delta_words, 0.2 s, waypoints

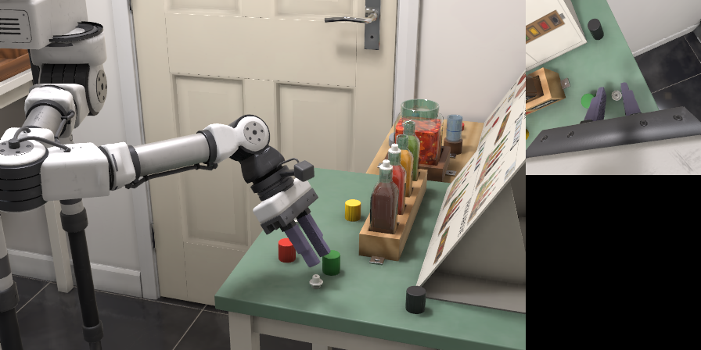R 70 647 1120, 50 81 -29, -51 1 -86, 28. Base. Camera 712, -1 41 91, 100 3 0

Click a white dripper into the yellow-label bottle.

R down 8 tipaway 0 B500501500
